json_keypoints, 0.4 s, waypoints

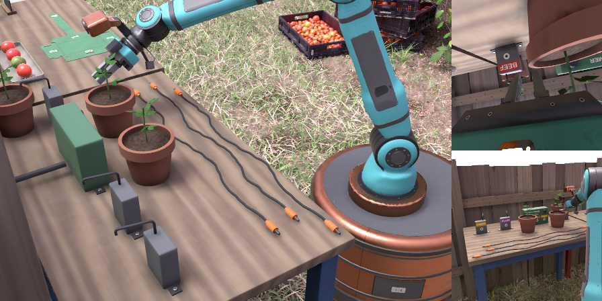R 822 -511 938, 83 -9 -54, 11 99 0, 22. Camera 1392 873 1661, -49 -66 -57, -79 61 -2
{"arm": {"points": [722.2, -500.2, 1003.5, 819.9, -532.4, 938.1, 824.5, -490.2, 938.1]}}

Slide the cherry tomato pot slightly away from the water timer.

{"arm": {"points": [722.3, -490.2, 1000.8, 819.9, -522.4, 935.4, 824.6, -480.2, 935.4]}}
